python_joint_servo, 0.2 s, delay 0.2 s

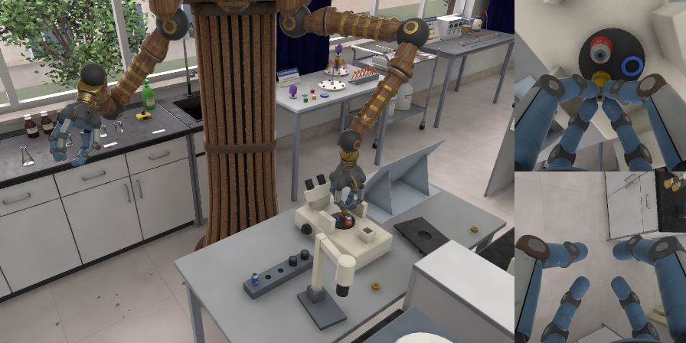R joints -87 -41 104 133 29 -91 109, 622 -519 469, 67 -21 -71, -20 -98 10, 50, tips 0 -35 179, 35 0 179, 0 35 179, -35 0 179. L joints 58 94 -143 113 67 -44 -159, 481 408 148, -3 5 -100, 73 -68 -5, 15, tips 0 18 177, 18 0 177, 1 -17 177, -17 1 178. Torso joints 581. Base. Camera 1730 33 1073, -85 2 -52, 4 100 -2
right.servo_j([-1.512, -0.709, 1.822, 2.321, 0.513, -1.584, 1.911])
right.gripper.move(0.050)
right.move_thumb(0.000, -0.035, 0.179)
right.move_index(0.035, 0.000, 0.179)
right.move_middle(0.000, 0.035, 0.179)
right.move_ring(-0.035, 0.000, 0.179)
left.servo_j([1.018, 1.636, -2.496, 1.977, 1.170, -0.761, -2.780])
left.gripper.move(0.015)
left.move_thumb(0.000, 0.018, 0.177)
left.move_index(0.018, 0.000, 0.177)
left.move_middle(0.001, -0.017, 0.177)
left.move_ring(-0.017, 0.001, 0.178)
torso.move(0.581)
base.move(0.000, 0.000, 0.000)

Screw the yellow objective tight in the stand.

right.move_index(0.035, 0.000, 0.178)
right.move_middle(0.000, 0.035, 0.178)
right.move_ring(-0.034, 0.000, 0.179)
left.servo_j([1.139, 1.540, -2.378, 1.977, 1.144, -0.909, -2.128])
left.gripper.move(0.020)
left.move_thumb(0.000, 0.020, 0.178)
left.move_index(0.019, 0.000, 0.177)
left.move_middle(0.001, -0.019, 0.177)
left.move_ring(-0.019, 0.000, 0.178)
